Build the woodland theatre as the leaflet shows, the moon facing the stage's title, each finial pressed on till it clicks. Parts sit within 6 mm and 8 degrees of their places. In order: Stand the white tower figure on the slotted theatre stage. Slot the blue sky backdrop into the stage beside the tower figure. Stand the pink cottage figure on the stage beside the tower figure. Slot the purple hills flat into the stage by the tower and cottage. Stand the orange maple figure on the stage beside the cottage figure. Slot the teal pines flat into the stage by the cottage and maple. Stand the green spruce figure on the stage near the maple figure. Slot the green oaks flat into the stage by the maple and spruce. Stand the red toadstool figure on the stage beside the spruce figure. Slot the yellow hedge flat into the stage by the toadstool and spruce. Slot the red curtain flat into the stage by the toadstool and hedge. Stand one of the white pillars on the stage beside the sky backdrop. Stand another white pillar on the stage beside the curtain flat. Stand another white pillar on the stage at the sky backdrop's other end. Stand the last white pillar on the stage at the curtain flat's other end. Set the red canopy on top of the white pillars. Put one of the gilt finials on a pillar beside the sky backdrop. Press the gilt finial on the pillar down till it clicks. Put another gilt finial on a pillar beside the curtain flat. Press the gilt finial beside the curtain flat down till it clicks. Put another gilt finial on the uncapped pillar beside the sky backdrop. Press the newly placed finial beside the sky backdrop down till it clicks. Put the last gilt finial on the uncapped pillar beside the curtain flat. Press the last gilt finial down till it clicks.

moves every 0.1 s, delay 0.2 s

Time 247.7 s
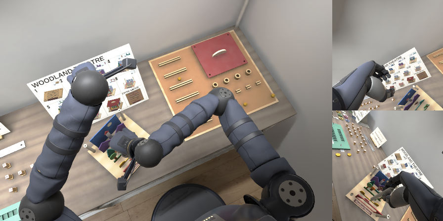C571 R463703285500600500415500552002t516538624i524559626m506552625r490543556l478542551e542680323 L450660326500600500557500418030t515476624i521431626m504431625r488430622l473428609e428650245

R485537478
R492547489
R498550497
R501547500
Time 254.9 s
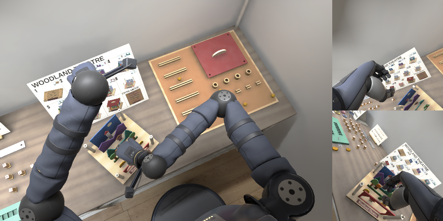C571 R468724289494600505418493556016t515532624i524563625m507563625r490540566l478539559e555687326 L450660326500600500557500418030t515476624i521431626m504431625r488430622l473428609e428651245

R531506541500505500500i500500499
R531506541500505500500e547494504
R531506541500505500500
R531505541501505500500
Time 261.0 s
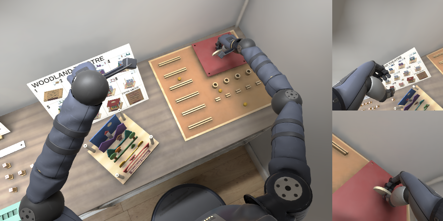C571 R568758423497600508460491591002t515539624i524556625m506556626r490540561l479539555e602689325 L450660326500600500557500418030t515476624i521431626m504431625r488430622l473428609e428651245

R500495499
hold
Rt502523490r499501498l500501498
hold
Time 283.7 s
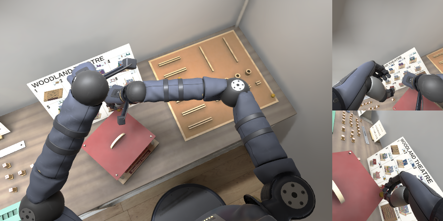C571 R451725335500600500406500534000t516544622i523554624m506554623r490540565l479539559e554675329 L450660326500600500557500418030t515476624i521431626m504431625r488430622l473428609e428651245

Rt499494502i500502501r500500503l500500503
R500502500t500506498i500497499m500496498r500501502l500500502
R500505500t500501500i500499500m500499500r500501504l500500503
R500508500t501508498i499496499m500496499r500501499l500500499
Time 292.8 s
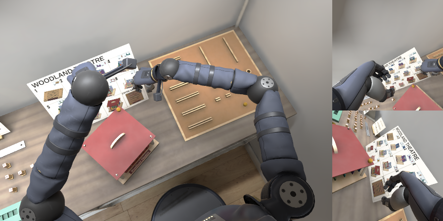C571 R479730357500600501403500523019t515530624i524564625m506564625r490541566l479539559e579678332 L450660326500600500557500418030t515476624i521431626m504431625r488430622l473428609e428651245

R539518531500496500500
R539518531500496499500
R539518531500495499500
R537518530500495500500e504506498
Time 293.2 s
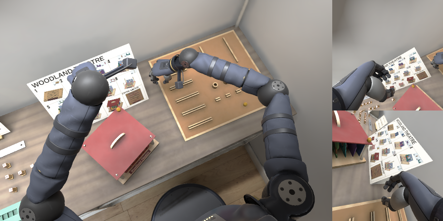C571 R498739373500600500401500516019t515530624i524564625m506564625r490541566l479539559e590683330 L450660326500600500557500418030t515476624i521431626m504431625r488430622l473428609e428651245

R533521526500496500500
R527523521501497500500
R515521512
R505516505
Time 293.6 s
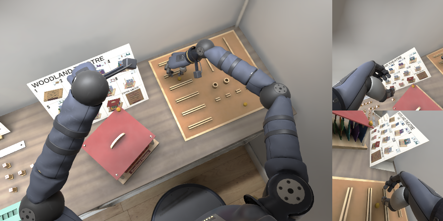C571 R512747384500600500401500510019t515530624i524564625m506564625r490541566l479539559e590686329 L450660326500600500557500418030t515476624i521431626m504431625r488430622l473428609e428651245

R500508501
hold
hold
R500500500
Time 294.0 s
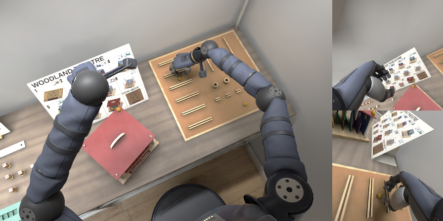C571 R516754388500600500400500509019t515530624i524564625m506564625r490541566l479539559e588689328 L450660326500600500557500418030t515476624i521431626m504431625r488430622l473428609e428651245

hold
hold
hold
R500505499
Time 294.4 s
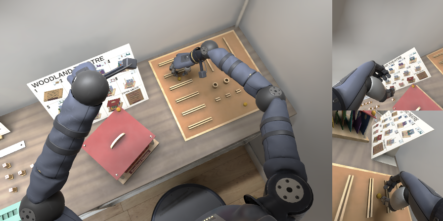C571 R516754388500600501400500509019t515530624i524564625m506564625r490541566l479539559e588689328 L450660326500600500557500418030t515476624i521431626m504431625r488430622l473428609e428651245

R500511500499499500500
R500519500
R500523500
R501521500
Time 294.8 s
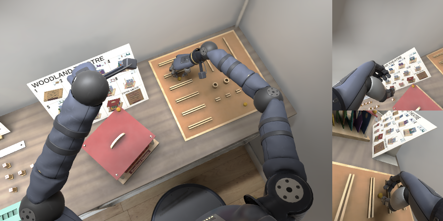C571 R516757388500600500400500508019t515530624i524564625m506564625r490541566l479539559e587690328 L450660326500600500557500418030t515476624i521431626m504431625r488430622l473428609e428651245

R501514500
R500507500
R500502500
hold
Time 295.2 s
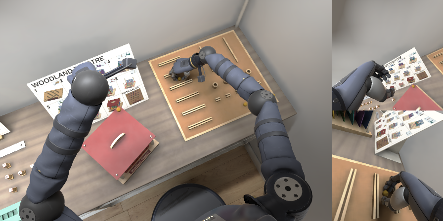C571 R516765388500600499400500508019t515530624i524564625m506564625r490541566l479539559e583695327 L450660326500600500557500418030t515476624i521431626m504431625r488430622l473428609e428651245

Rt500503500i500497500m500497500
Rt500504500i500496500m500496500
Ri500496500
Rt500503500i500496500m500496500
Rt500498500i500495500m500496500
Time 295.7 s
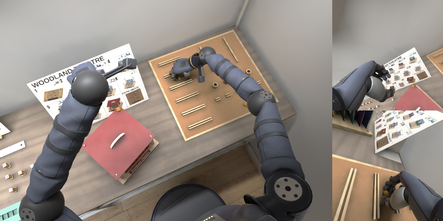C571 R516765388500600500400500508015t515532624i524562625m506562625r490541566l479539559e583695327 L450660326500600500557500418030t515476624i521431626m504431625r488430622l473428609e428651245

Rt501500500i500499500m501500500
Rt501506498i499499499m500499499
Rt501513497i499498499m500498499r500500497l500501498
Rt501514496i499496498m500496498l501500497
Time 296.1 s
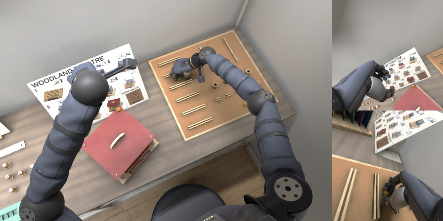C571 R516765388500600500400500508013t515531624i524558626m506559625r490541566l479539559e583695327 L450660326500600500557500418030t515476624i521431626m504431625r488430622l473428609e428651245

Rt501511497i499494498m500495498
Rt501511497i499493498m500493497r500500497l501501498
Rl501500498
Rr500500497l500500498
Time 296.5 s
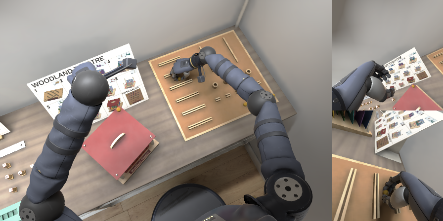C571 R516765388500600500400500508010t515535624i524560625m506560625r490541563l479539556e583695327 L450660326500600500557500418030t515476624i521431626m504431625r488430622l473428609e428651245

R500499500m499494498r500500497l500500498
R500494500
R500486500r500501497l500501498
R499475498
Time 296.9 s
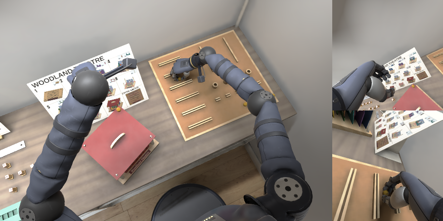C571 R516765388500600500400500508010t515534624i524559625m506559625r490540560l479539554e583695327 L450660326500600500557500418030t515476624i521431626m504431625r488430622l473428609e428651245

R497468492e518482504
R491471478500501500500t500511496m500496498r499501499l500501499
R485478463
R483482455500501500500
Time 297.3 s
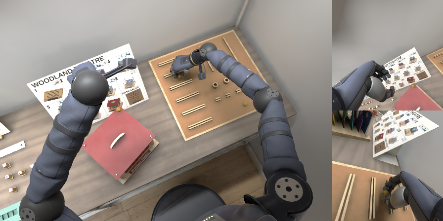C571 R516756387500600500400500508009t515535624i524559625m505559625r491541557l479540552e588690328 L450660326500600500557500418030t515476624i521431626m504431625r488430622l473428609e428651245

R483483454500502500500r500501499l500501499
R482483454
R481483454499501500500e509488500
R481483454499501500500
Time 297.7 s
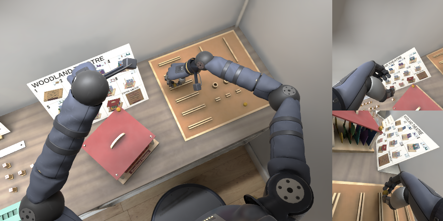C571 R509747369500600501401500510009t514535624i524559625m505559625r490542557l478541552e599685327 L450660326500600500557500418030t515476624i521431626m504431625r488430622l473428609e428651245

R482483455499502500500
R483483455
R482483455500501500500
R482483455500501500500
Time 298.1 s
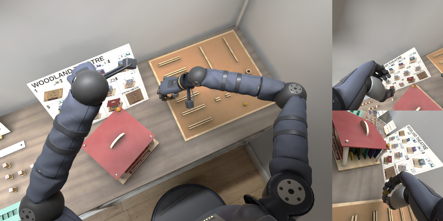C571 R500738346500600500401500513009t514535624i524559625m505559625r490543556l478542551e601680328 L450660326500600500557500418030t515476624i521431626m504431625r488430622l473428609e428651245

R482483455499502500500
R482483454
R482484455500501500500e477497505
R484485459500501500500e476495505
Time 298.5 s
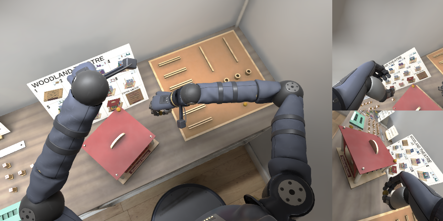C571 R492731327500600500401500515009t514535624i524559625m505559625r490543556l478542551e595680330 L450660326500600500557500418030t515476624i521431626m504431625r488430622l473428609e428651245

R486486464499501500500
R490490473499501500500
R493493484
R497497493
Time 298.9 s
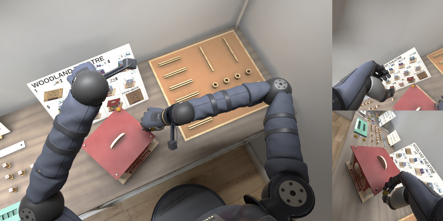C571 R486725311500600500401500516009t514535624i524559625m505559625r490543556l478542551e588679331 L450660326500600500557500418030t515476624i521431626m504431625r488430622l473428609e428651245

hold
hold
Rt502510497i499493498
hold
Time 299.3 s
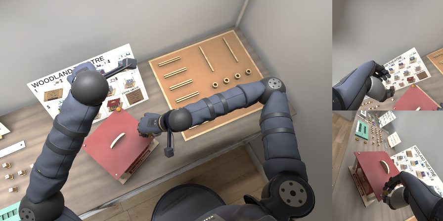C571 R485724307500600500401500517009t514535624i524559625m505559625r490543556l478542551e584678331 L450660326500600500557500418030t515476624i521431626m504431625r488430622l473428609e428651245

hold
hold
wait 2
R500504500499500500500
R500508500498500499500
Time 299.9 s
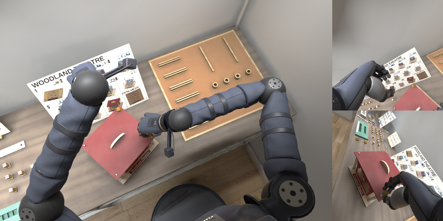C571 R485724307500600500401500517009t515535624i524559626m505559625r490543556l478542551e584679331 L450660326500600500557500418030t515476624i521431626m504431625r488430622l473428609e428651245

R501510500497500499500
R501509500497500500500
R501507501
R500504501
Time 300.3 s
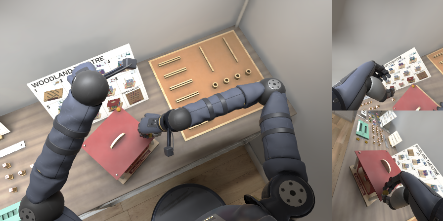C571 R485727306501600496401502517009t515535624i524559626m505559625r490543556l478542551e585681331 L450660326500600500557500418030t515476624i521431626m504431625r488430622l473428609e428651245

R500502500
R500502499
R500502499
R500502500t502510497i498492497
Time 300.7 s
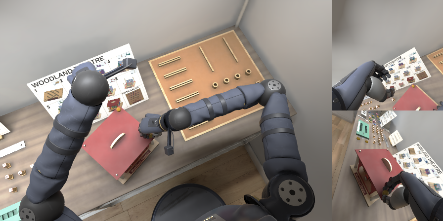C571 R485729307501600496401502517009t515535624i524559626m505559625r490543556l478542551e585681331 L450660326500600500557500418030t515476624i521431626m504431625r488430622l473428609e428651245

R500503500
R500503500
hold
hold
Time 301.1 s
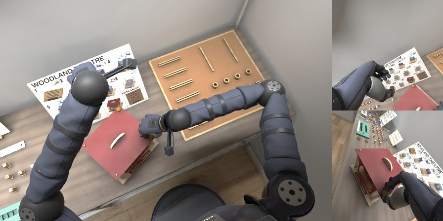C571 R485730307501600496401502517009t515535624i524559625m505559625r490543556l478542551e585682331 L450660326500600500557500418030t515476624i521431626m504431625r488430622l473428609e428651245

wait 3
Rt501505499i499496499m500498499
Rt499500500i500499500m500499500
Rt500499500i500502500m500502500
Rt500498500i500503500m500503500
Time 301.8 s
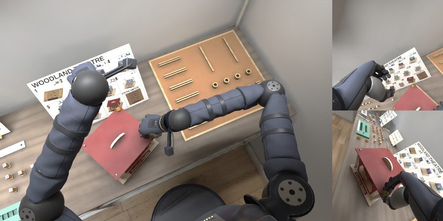C571 R485730307501600496401502517010t515534624i524559625m505559625r490543556l478542551e585682331 L450660326500600500557500418030t515476624i521431626m504431625r488430622l473428609e428651245

Rt500497500i500504500m500504500
hold
Ri500503500m500502500r500499502l500499501
Rt501499500m500502500r500499504l501498503
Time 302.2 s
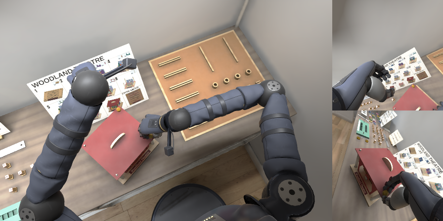C571 R485730307501600496401502517015t514532624i524562626m505562625r490543556l478542551e585682331 L450660326500600500557500418030t515476624i521431626m504431625r488430622l473428609e428651245

R500497500501500500500t501499500m501501500l501498506
R500492500502500500500m501501500r500499506l500499504
R499489500503500500500t500502500i499498500m501500500r500499507l500499506
R499489500503500500500t501507499i499496499m500497499r500499504l500499503
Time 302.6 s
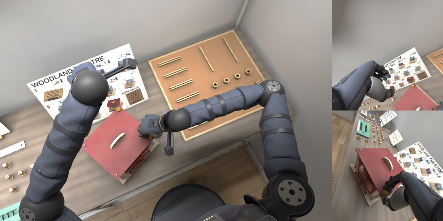C571 R485730307501600496401501517019t515530624i524565626m506564625r490542559l479540554e585682331 L450660326500600500557500418030t515476624i521431626m504431625r488430622l473428609e428651245

R500491500502500501500t500502500i500498500m500499500r500500503l501499503
R500496500t500505499i500497499m500497499r500500499l501500500
Rt500499500i501500500m500501500r500500501l501500501
Rt500498501m500500501
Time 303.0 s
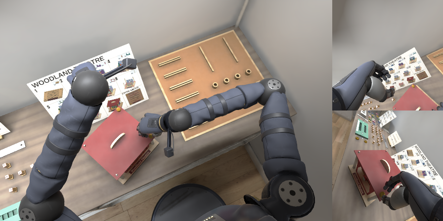C571 R485725307500600500401500517014t516534624i524562625m506563625r490541565l479539559e585680331 L450660326500600500557500418030t515476624i521431626m504431625r488430622l473428609e428651245

Ri500501501
hold
Rt500504500i500497500m500496500
Rt500506500i500494500m500495500
Ri500494500m500495500
Rt500504499i499498499m500498499
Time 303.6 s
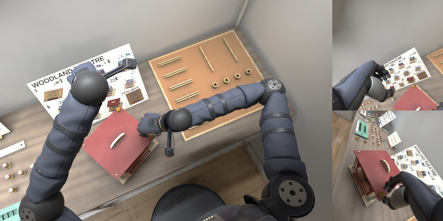C571 R485725307500600500401500517014t515532625i524562626m506562625r490540566l479539560e585680331 L450660326500600500557500418030t515476624i521431626m504431625r488430622l473428609e428651245

Rt501513495i499494497m500494497r500500498l500501498
R500503500t499500500i500499500m500498500r500499500l500501500
R501507500t499498501
R501508500r500500501l500500501
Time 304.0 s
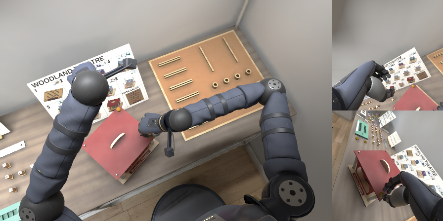C571 R485725307500600500401500517001t516540623i523556624m506557624r490541566l479539559e585680331 L450660326500600500557500418030t515476624i521431626m504431625r488430622l473428609e428651245

R500506500
hold
Rt501500500
R500502500t501501500m500495500
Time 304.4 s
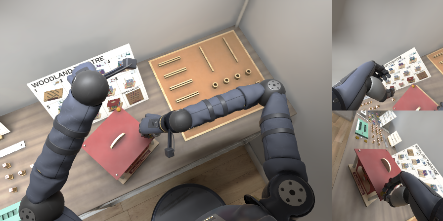C571 R485728307500600500401500517003t514538625i524556626m506556625r490540566l479540560e585681331 L450660326500600500557500418030t515476624i521431626m504431625r488430622l473428609e428650245

hold
Rt501509497i499495498m500497498r500500499l500500499
R500503500t501510497r500500498l500500498
R500504500
R501506501i499496499
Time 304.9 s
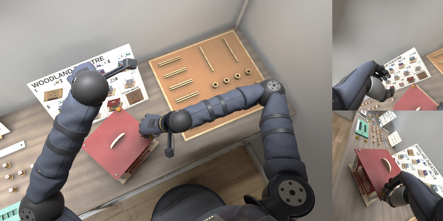C571 R485728307500600500401500517003t515536625i524556626m506554626r490540566l479540560e585681331 L450660326500600500557500418030t515476624i521431626m504431625r488430622l473428609e428651245

R501509501
R501512501
R501514501
hold
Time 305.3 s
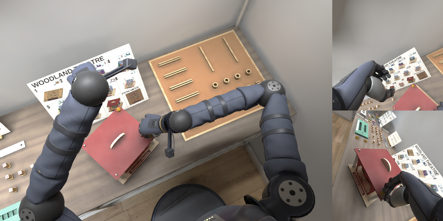C571 R485728307499600500401499517003t514538624i524556626m507556625r490540564l479540558e585682331 L450659326500600500557500418030t515476624i521431626m504431625r488430622l473428609e428650245

R502513501
hold
Rt502509497i498494498m500495498r500501499l500500499
R502511501t503511497i498493498r500501498
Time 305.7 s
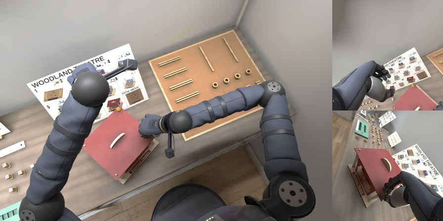C571 R484729307498600501401498517004t513538624i525558626m506557625r490540564l479540558e585682331 L450659325500600500557500418030t515476624i521431626m504431625r488430622l473428609e428651245

R502506500
R501501500t502509497i499494498
R501500500t501503499i499498499m500498499r500500501
Rt500499500i500501500m500500499e500495501
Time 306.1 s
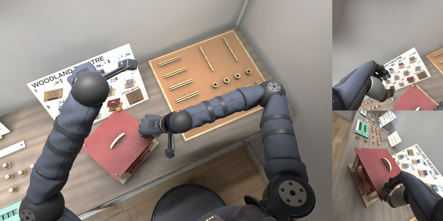C571 R485729307499600500401499517004t513538624i525558626m507557626r490541562l478540557e585682331 L450660326500600500557500418030t515476624i521431626m504431625r488430622l473428609e428651245

R501501500t500498500i500502500m500502500
Rt500496500i500503500m500504500
R500501500t500495500i500504500m500505500
Rt501495500i499505499r500499501l500500501
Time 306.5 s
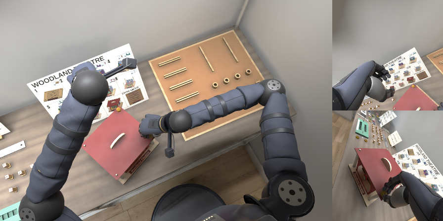C571 R485729307500600500401500517007t513536624i525559626m507558625r490541563l478540557e585681331 L450660326500600500557500418030t515476624i521431626m504431625r488430622l473428609e428650245

Rt502497500i499502499r500500502l500500502
hold
Rt501500500r500500502
Rl501500501
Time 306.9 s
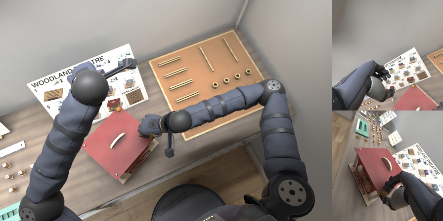C571 R485729307500600500401500517017t514531624i524563625m507562625r490541565l478540558e585681331 L450660326500600500557500418030t515476624i521431626m504431625r488430622l473428609e428650245

R499503499
R499506499
R499504499
hold
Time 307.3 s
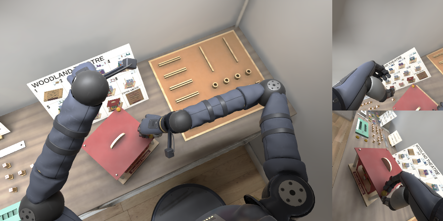C571 R485730307500600500401500517017t515531624i524563625m507562625r490540566l479539559e585681331 L450660326500600500557500418030t515476624i521431626m504431625r488430622l473428609e428650245

R500500499
hold
hold
hold
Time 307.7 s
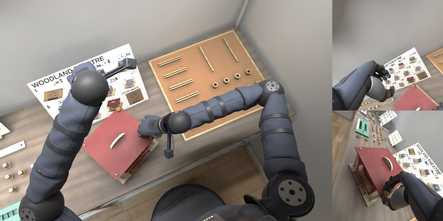C571 R485731307500600500401500517017t515531624i524563625m507562625r490540566l479539559e584682331 L450660326500600500557500418030t515476624i521431626m504431625r488430622l473428609e428650245

Rt500505500i500496500m500495500
hold
Rt500505500i500496500m500495500
Rt500499499i500495500m499500499
Rt501505499i499499500m499497499
Rt501511497i499497499m499495498r500500498l500500498
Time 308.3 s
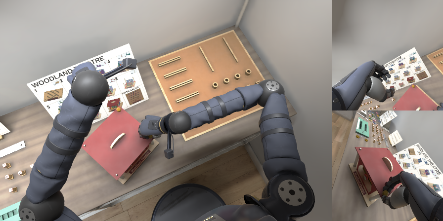C571 R485731307500600500401500517012t515533625i524560625m507560626r490540566l479539559e585682331 L450660326500600500557500418030t515476624i521431626m504431625r488430622l473428609e428650245

Rt501514496i499497498m500494498r500500497
Rt501510497m500495498l500500497
R500499500r500500497
R500498500r500500497l501501498
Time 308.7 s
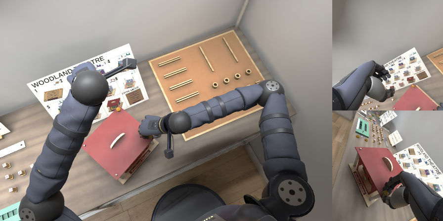C571 R485731307500600500401500517010t515534624i524560625m506559626r490540564l479540558e585682331 L450660326500600500557500418030t515476624i521431626m504431625r488430622l473428609e428651245

R500497500l501501498
R500496500r499500497l501501498
hold
Rt500508498r500500497l500500498
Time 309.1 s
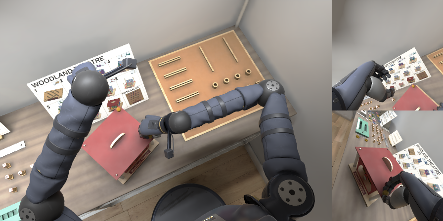C571 R485730307500600500401500517010t515534624i524560625m506559626r491540561l479540555e585682331 L450660326500600500557500418030t515476624i521431626m504431625r488430622l473428609e428650245

hold
Rr500501497l500500498
hold
hold
R500501499t500509497r500501499l500501499
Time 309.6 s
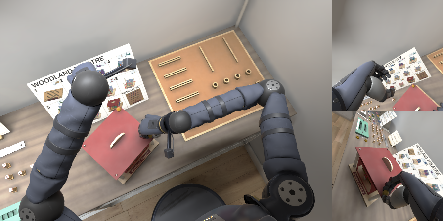C571 R485730307500600500401500517010t515534624i524560625m506559626r490541557l479541552e585681331 L450660326500600500557500418030t515476624i521431626m504431625r488430622l473428609e428650245

R500502499
R500503500
R500503500t500506498i499497499m500496498r500501500
Rt500502500i500499500m500499500r499500500
Rt500499500i500501500m500501500r500499500
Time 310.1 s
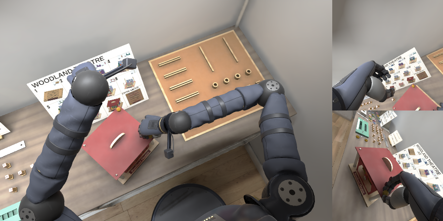C571 R485731307500600500401500517010t515534624i524560625m506559626r490542556l478542551e585682331 L450660326500600500557500418030t515476624i521431626m504431625r488430622l473428609e428650245

Rt500498500i500502500m500503500r500499500
Rt500497500i500504500m500504500
hold
Ri500502500m500503500r500500501l500499501
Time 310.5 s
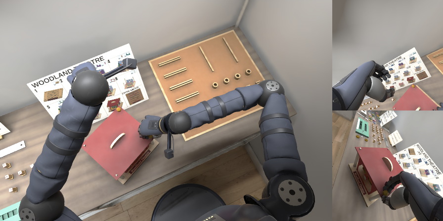C571 R485731307500600500401500517015t515532624i524562625m506562626r490541556l478542551e585682331 L450660326500600500557500418030t515476624i521431626m504431625r488430622l473428609e428651245

Rm500501500r500500503l501498503
Rr500499503l500498506
Rr500499506
Rl500499503
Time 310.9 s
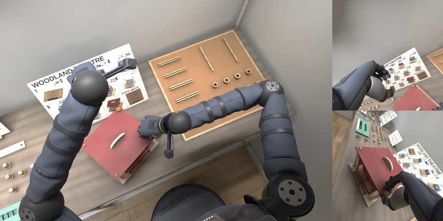C571 R485731307500600500401500517019t515530625i524564625m506564626r490541558l479540553e585682331 L450660326500600500557500418030t515476624i521431626m504431625r488430622l473428609e428651245

Rl500500502
Rr500500502l501500502
R500499500r500500502
R500493500
R500486500t500499500r500500502l500500501
